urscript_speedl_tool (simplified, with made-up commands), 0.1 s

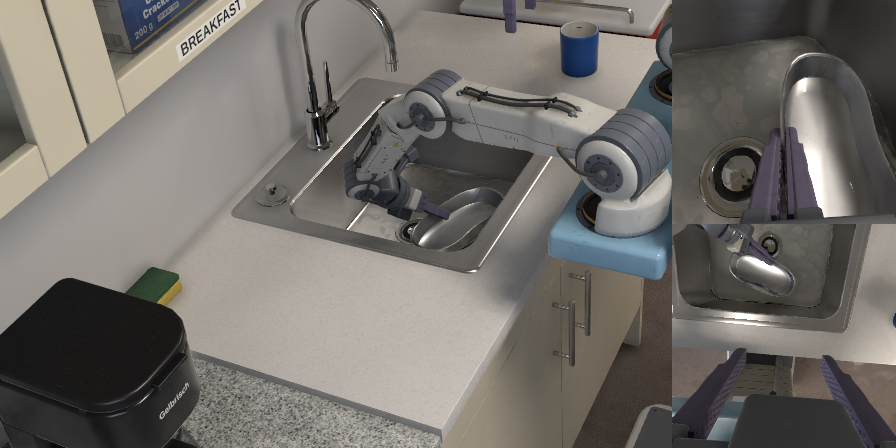R 207 876 1724, 0 100 0, 49 0 87, 80. L 40 1303 1745, 58 71 40, 69 -17 -70, 3. Camera 1357, -8 60 80, 99 13 0

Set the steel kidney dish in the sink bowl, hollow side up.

right: speedl(in_tool([0.000, 0.000, 0.000, 0.00, 0.00, 0.00]), a=5)
right: rq_move(0)
left: speedl(in_tool([-0.046, -0.005, 0.041, 0.00, 0.00, 0.00]), a=5)
left: rq_move(255)
